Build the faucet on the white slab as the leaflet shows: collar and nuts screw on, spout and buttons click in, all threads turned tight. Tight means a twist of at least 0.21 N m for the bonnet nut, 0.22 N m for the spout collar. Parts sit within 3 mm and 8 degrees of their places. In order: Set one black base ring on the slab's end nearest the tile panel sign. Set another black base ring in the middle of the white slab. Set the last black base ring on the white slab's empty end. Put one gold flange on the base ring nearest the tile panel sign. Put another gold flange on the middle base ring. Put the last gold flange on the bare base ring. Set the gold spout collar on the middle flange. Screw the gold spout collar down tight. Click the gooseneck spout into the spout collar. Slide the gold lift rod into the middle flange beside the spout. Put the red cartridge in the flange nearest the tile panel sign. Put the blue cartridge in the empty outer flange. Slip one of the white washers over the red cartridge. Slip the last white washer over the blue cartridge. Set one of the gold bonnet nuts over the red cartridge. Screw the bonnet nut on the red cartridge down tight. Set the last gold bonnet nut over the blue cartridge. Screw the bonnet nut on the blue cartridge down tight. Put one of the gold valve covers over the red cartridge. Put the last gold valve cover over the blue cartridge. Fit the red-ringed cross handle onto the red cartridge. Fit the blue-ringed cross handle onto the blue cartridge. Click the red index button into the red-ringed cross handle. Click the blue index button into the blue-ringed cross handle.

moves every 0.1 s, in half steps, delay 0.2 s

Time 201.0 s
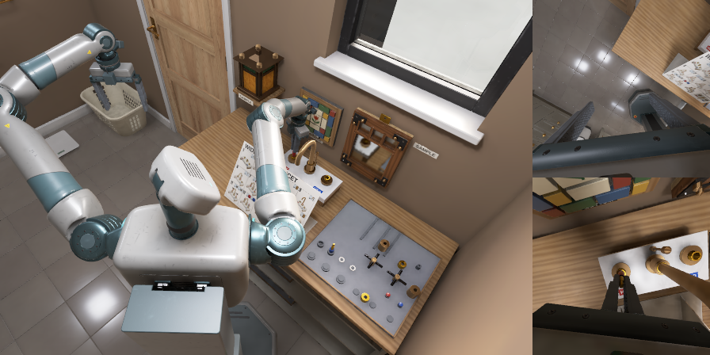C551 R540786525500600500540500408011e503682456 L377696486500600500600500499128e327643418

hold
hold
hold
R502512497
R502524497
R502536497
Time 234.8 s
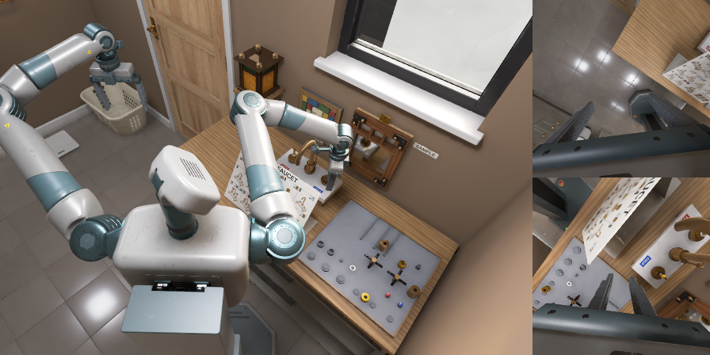C551 R570763451500600500524500597038e490668452 L377696486500600500600500499128e327642418

R536558412500622500500e562540518
R536558412500622500500e568538516
R536560412500622500500e573538515
R538558413498622499500
R536558412498622499500
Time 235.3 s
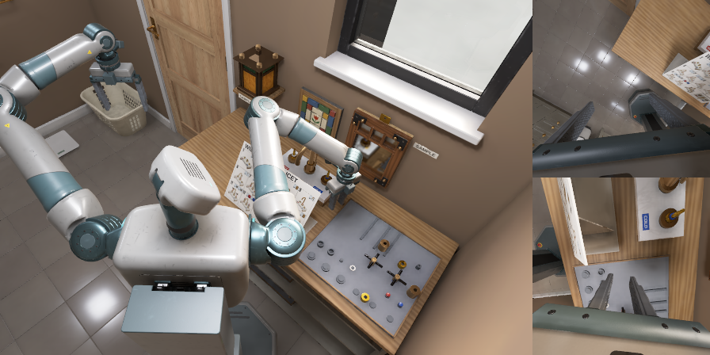C551 R577774434500600501588500547038e502676455 L377696486500600500600500499128e327642418

R536558412500622500500
R537558410500622500500
R537560410500622500500
R536558412500622500500e606530493
R534558411500622500500
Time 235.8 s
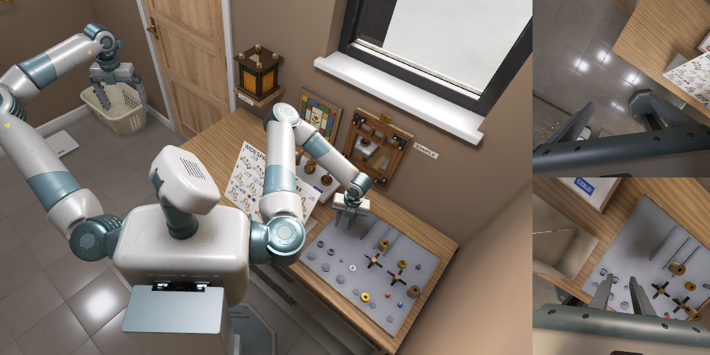C551 R584786417500600500594500466038e519684457 L377696486500600500600500499128e327642418

R535558413500622500500
R536556412500622500500
R536554412500622500500
R532554419500610500500
R524560435500590500500
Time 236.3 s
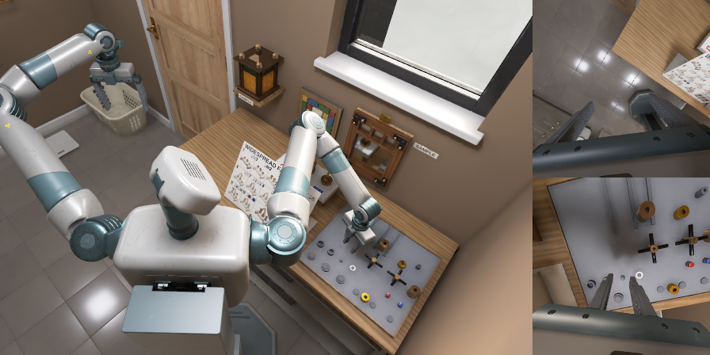C551 R591798400500600500538500407038e542690454 L377696486500600500600500499128e328642418

R517554454500562500500
R509536475
R505516489
hold
hold
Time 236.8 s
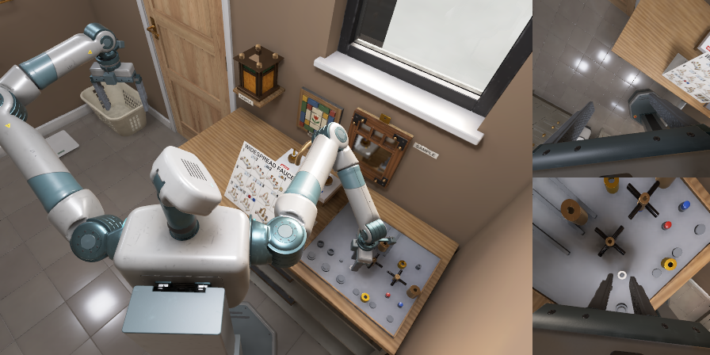C551 R596809388500600500481500402038e559696448 L378696486500600500600500499128e328643418

hold
R499498497500500500500
hold
R499504497
R499510497
R499514497
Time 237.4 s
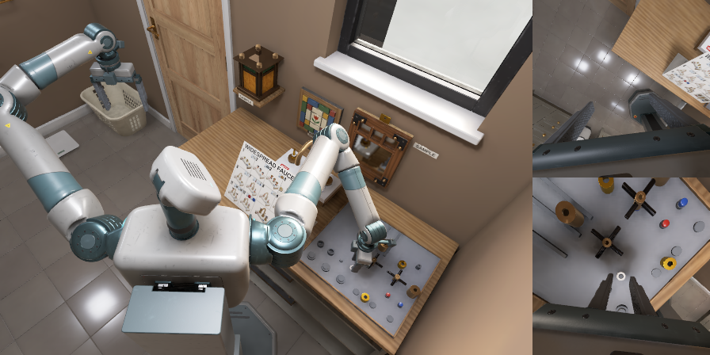C551 R596810388500600500479500402038e560696448 L378696486500600500600500499128e328642418

hold
hold
hold
R500500500
hold
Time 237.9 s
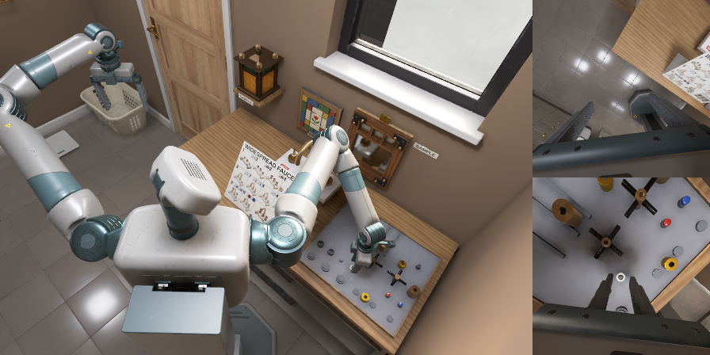C551 R596812388500600500479500402038e560698448 L378696486500600500600500499128e328642418

R500502500
R499510497
R499522497
R499528497
R501528498
R501518498
R501510498
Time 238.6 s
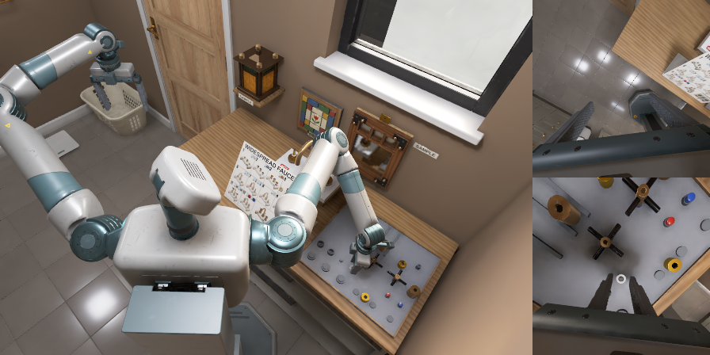C551 R596815388500600500479500402038e560700448 L378696486500600500600500499128e328642418

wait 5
R498498499
hold
hold
R498498499500500500462
hold
hold
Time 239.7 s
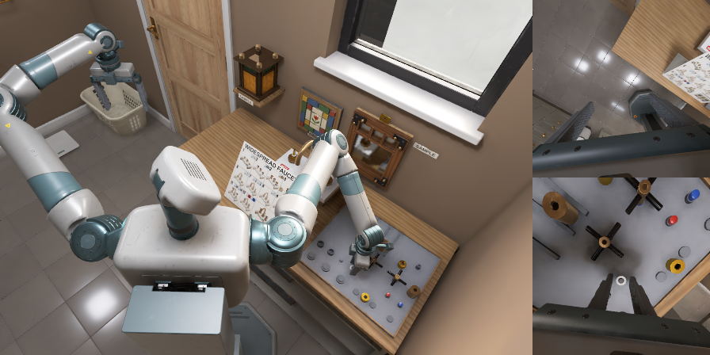C551 R596817388500600500479500402038e560702448 L378696486500600500600500499128e328642418

hold
R498486499
R498460503
R495442523500494500500
R488438556500484500500
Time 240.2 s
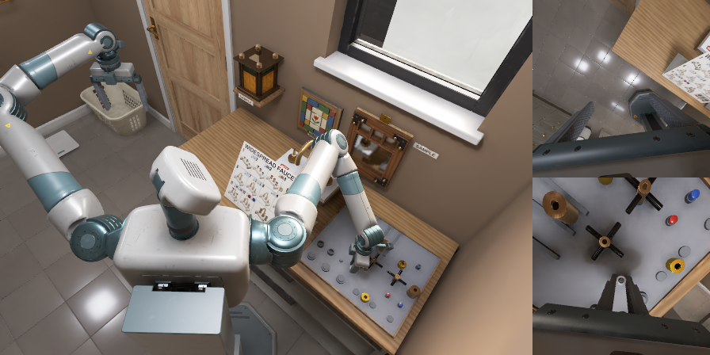C551 R596816388500600500479500402022e560701448 L378696486500600500600500499128e328642418

R482442590500472500500
R478448618500464500500
R477448632500460500500
R475448638500460500500
R475446638501460498500
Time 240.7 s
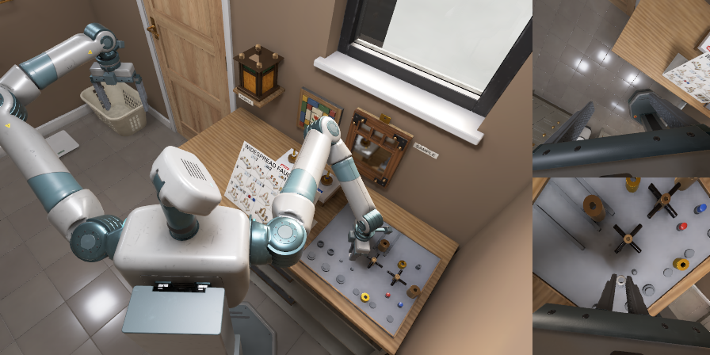C551 R594806400500600500491500400022e549690452 L378696486500600500600500499128e328642418

R474446640503460499500e403434508
R474446640502458501500
R474446640502458501500
R476446641500458500500
R476446641501458498500
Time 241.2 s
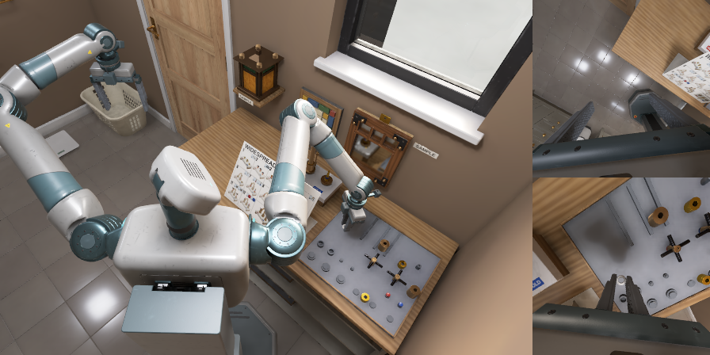C551 R589796427500600500518500402022e529676456 L377696486500600500600500499128e328642418

R474448640500458500500
R474448640502458501500e448482496
R474448640502460501500e460486496
R477446639502460501500e469490497
R475452638502460501500e477502500
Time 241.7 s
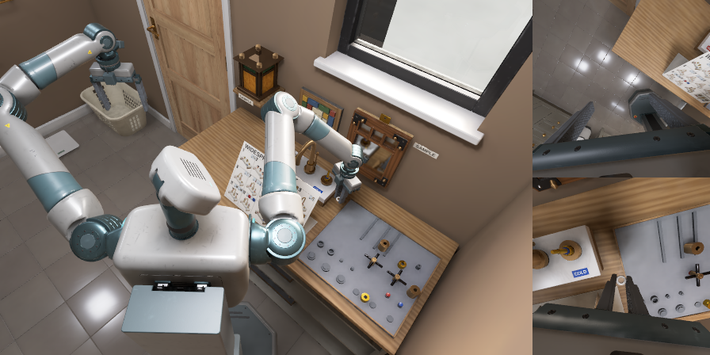C551 R584784458500600499548500412022e513670455 L377696486500600500600500499128e328642418

R475460638502458501500e487512501
R478482623503462499500e497526505
R483510595503470499500e507534507
R490532562
R494540532502490501500
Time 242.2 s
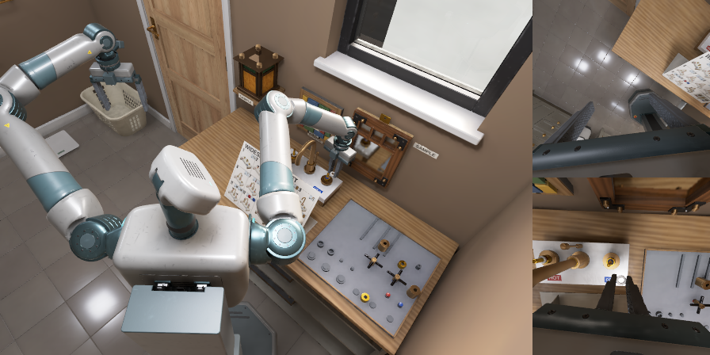C551 R579777485500600499570500428022e510671455 L377696486500600500600500499128e327642418

R500534512
hold
R501508498500500500500
hold
hold
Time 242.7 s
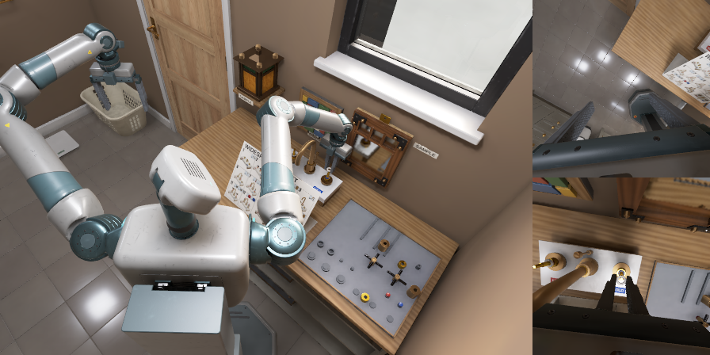C551 R578783491500600500574500433022e511676456 L377696486500600500600500499128e327642418

hold
hold
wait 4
R500508496
R500518496
R500528496
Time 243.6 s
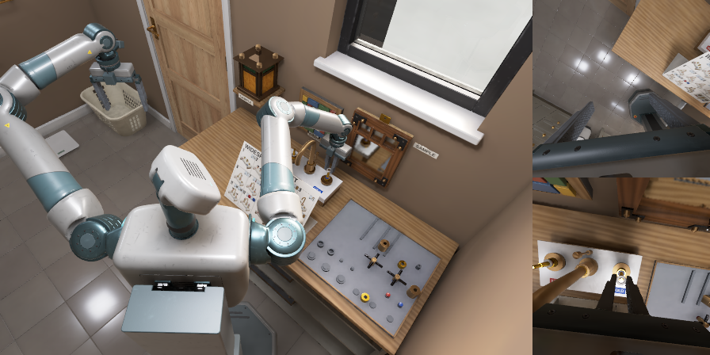C551 R578783491500600500574500433022e511676456 L377696486500600500600500499128e327642418

R501528498500498500500
R501522498500484500500
R501516498501468498500
R502512497501454498500
R502510497500452500500
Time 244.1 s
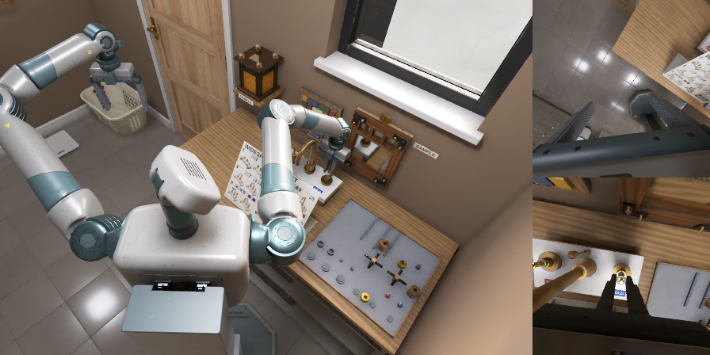C551 R578788491500600500577500436022e512679457 L377696486500600500600500499128e327642418

R502506497500464500500
hold
R501500498
hold
hold
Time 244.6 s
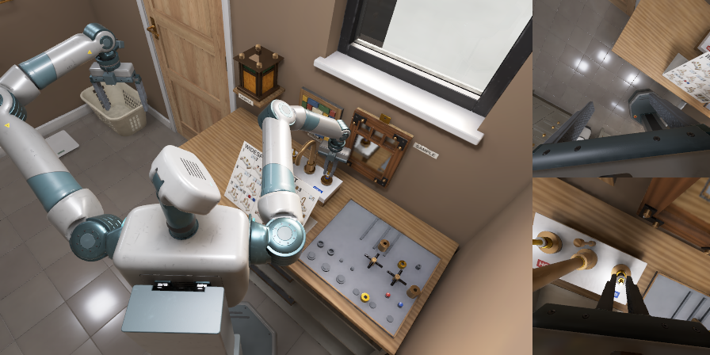C551 R578790491500600500590500456022e513680457 L377696486500600500600500499128e327642418

R499510497
R499522497
R499530497
R501530498e517520503
R501520498e515514502
Re511510502
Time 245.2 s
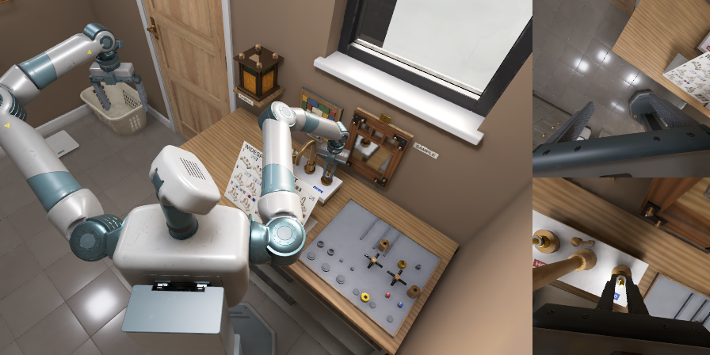C551 R578794491500600500590500457022e513682457 L377696486500600500600500499128e327642418

hold
hold
hold
hold
R501500498500498500524
hold
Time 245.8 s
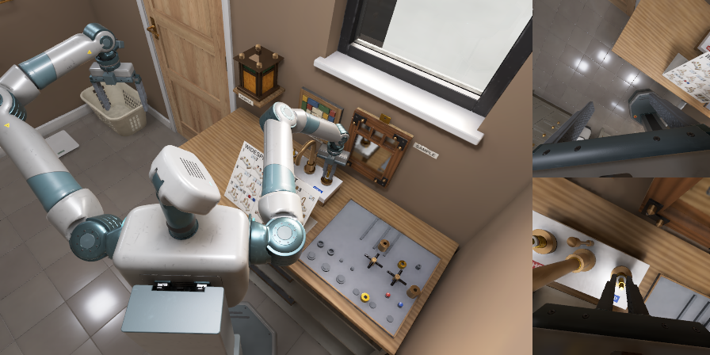C551 R578795491500600500590500456022e514682457 L377696486500600500600500499128e327642418

hold
hold
R502484497
R502460497
R507432488
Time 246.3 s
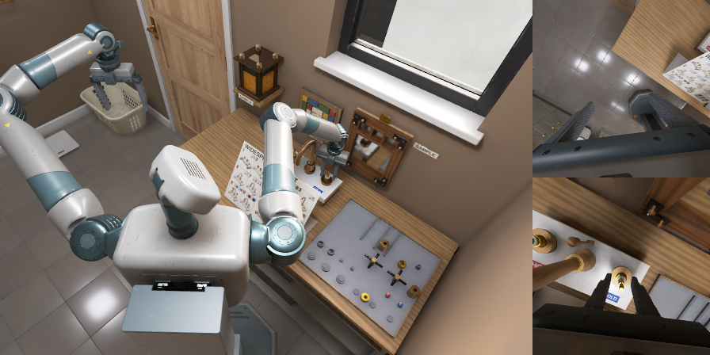C551 R578795491500600500590499457046e514683457 L377696486500600500600500499128e327642418

R516414475502502501500
R534414448502504501500
R556432422500506500500
R572462399499506502500
R583494386499506502500e565474494
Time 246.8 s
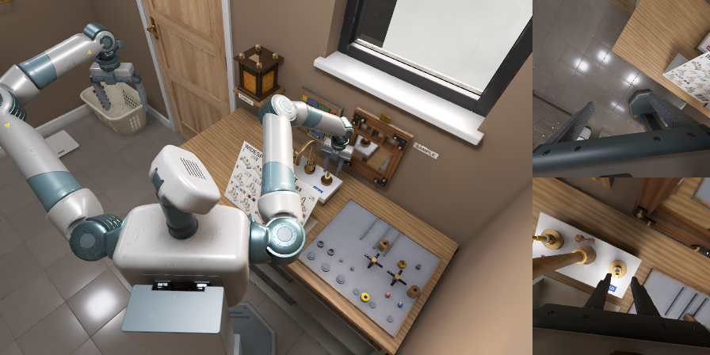C551 R581782487500600501590500456046e513674456 L377696486500600500600500499128e327642418

R585516383499508502500
R584528380
R584532380498508499500
R584532380
R582532379498508499500e596514487
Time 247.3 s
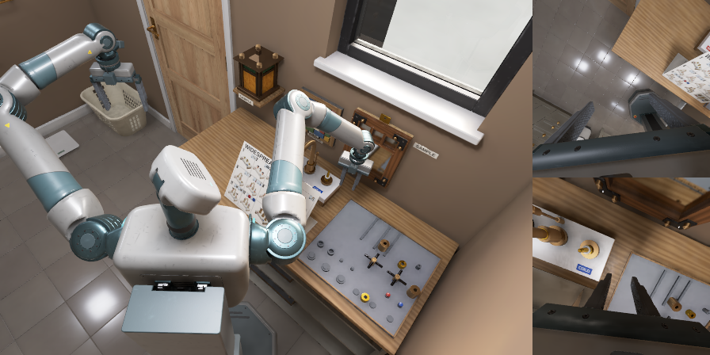C551 R597782465499600500588501452046e525668454 L377696486500600500600500499128e327642418

R582532379500508500500
R582532379500508500500
R584532380500508500500
R584532380
R583532382498506499500
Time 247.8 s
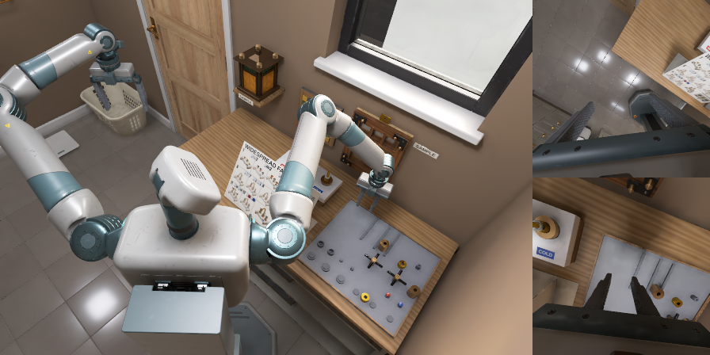C551 R614790439499600500585501447046e549671450 L378696486500600500600500499128e327642418

R581532381499508497500
R581532381501508498500e607532453
R581532381501508498500e608536447
R584532380500506500500e608534440
R583530382500506500500e599540439
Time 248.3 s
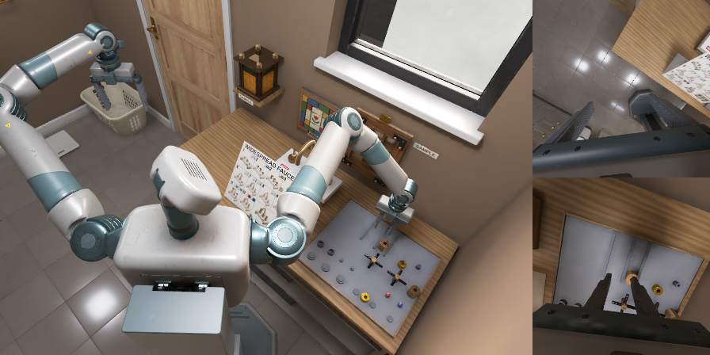C551 R629796419500600500583500444046e565675444 L378696486500600500600500499128e328642418

R582528384500506500500e594542436
R571532398499506497500e578542443
R553542422499506497500
R532546449
R514542473
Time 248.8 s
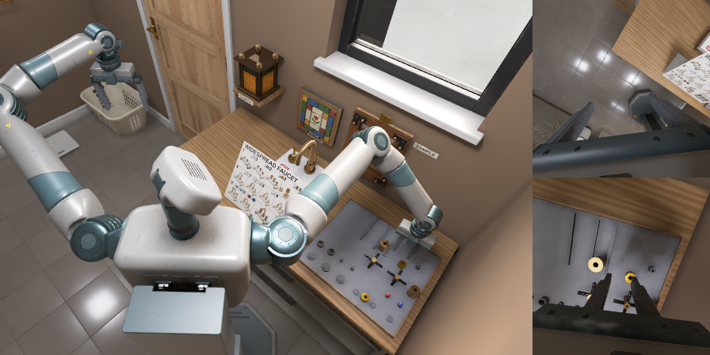C551 R646803395500600500580500440046e588684429 L378696486500600500600500499128e328642418

R505528489
R499514497500500500500
hold
hold
hold
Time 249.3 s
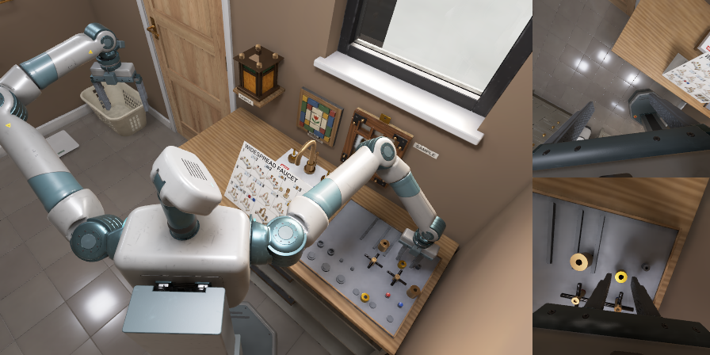C551 R648809392500600500579500439046e591689427 L378696486500600500600500499128e328642418

hold
hold
hold
R497496498
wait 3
R499514497
R499528497
R499540497
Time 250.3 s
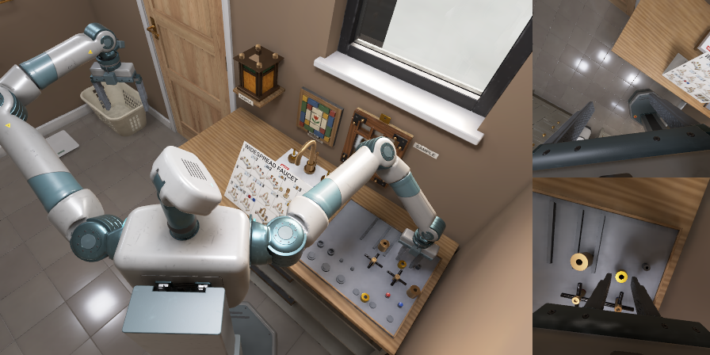C551 R647809392500600500580500439046e591689427 L378696486500600500600500499128e328642418

R498538499
R498528499
hold
hold
hold
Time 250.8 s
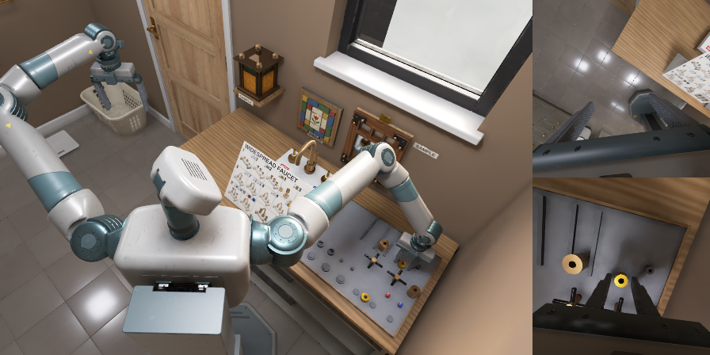C551 R648816392500600500580500439046e592694426 L378696486500600500600500499128e328642418

hold
R498498496500500500460
R499498497500500500460
R499498497500500500469
hold
R497482501
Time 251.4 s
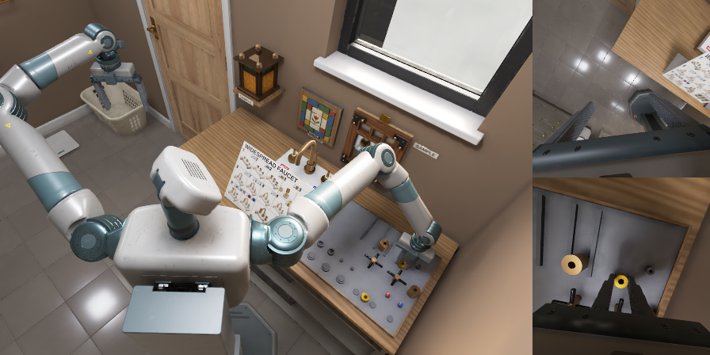C551 R648817392500600500580500439031e593694425 L378696486500600500600500499128e328642418

R494454501
R482426517501480498500
R463404541500446500500
R444400564500414500500
R431406580500392500500e418410555
R425418586500382500500e413414552
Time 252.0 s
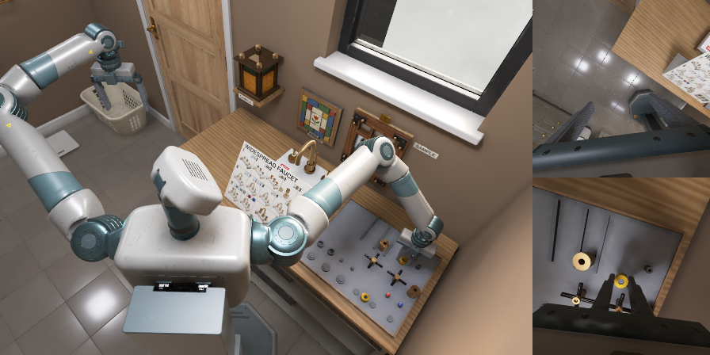C551 R646808394500600500585500447031e589687428 L378696486500600500600500499128e328642418

R423428589500378500500e412420547
R423434589499376502500e410426543
R422436591499376502500
R422438591499376502500
R421438592500378500500
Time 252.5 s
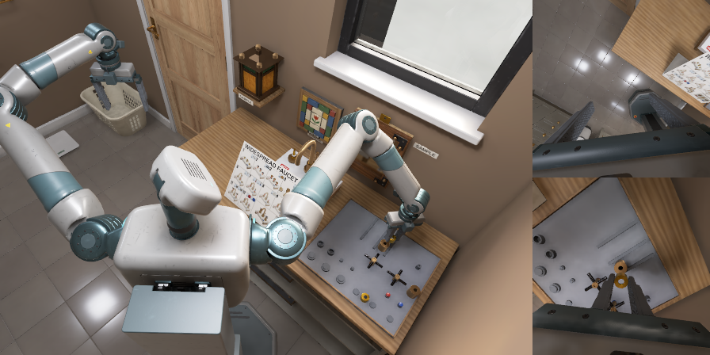C551 R631791413500600500596500529031e570667440 L378696486500600500600500499128e328642418

R421438592500378500500
R422438591500378500500e413432512
R422438591501376503500
R422438591501376503500
R422438591501376503500
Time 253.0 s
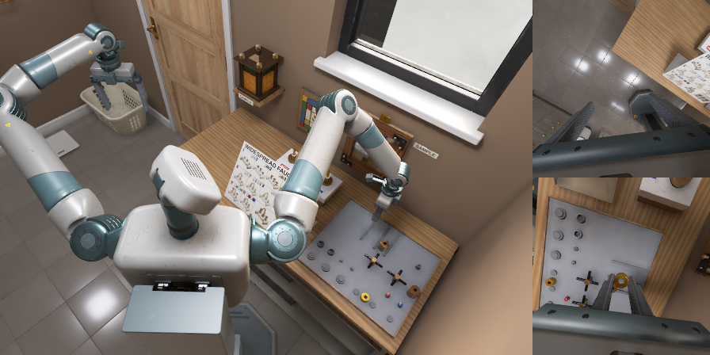C551 R617780430501600500549500587031e555657444 L378696486500600500600500499128e328642418

R422438591500378500500
R422438591500378500500
R421438592502378501500
R424440592502376501500
R424440592502376501500e432466493
